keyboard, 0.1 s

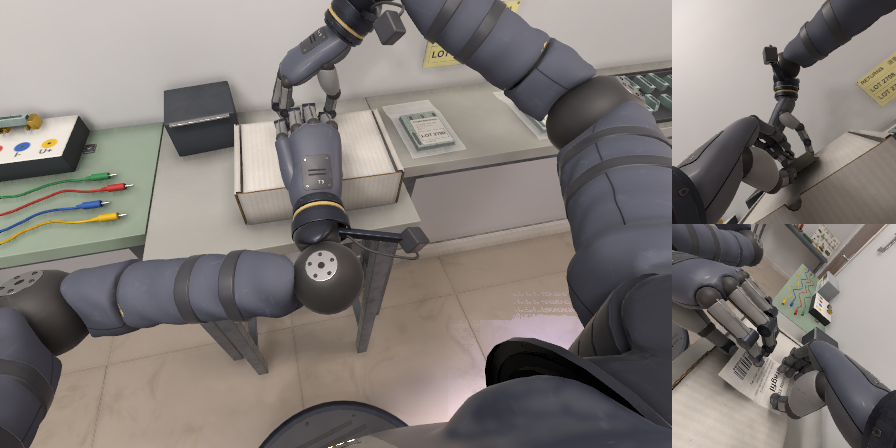R -42 328 448, 0 100 0, -98 0 -18, 33, tips 15 23 125, 21 71 125, 4 71 126, -13 71 122, -27 73 110. L -27 311 378, -15 50 85, 4 86 -50, 27, tips 13 -26 124, 21 -68 125, 4 -68 126, -12 -69 122, -28 -71 109. Base. Head -24 53. Camera 423, 0 80 60, 100 0 0

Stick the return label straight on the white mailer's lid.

R> f2 s7 middle 0 0 -1
